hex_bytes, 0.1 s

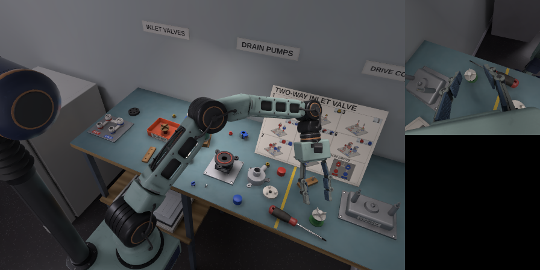R 359 752 517, 11 75 -66, -99 -1 -17, 63. Base. Camera 868, -1 68 74, 100 2 0

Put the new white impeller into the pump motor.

8287C28397BE7FA83E8B3800800800
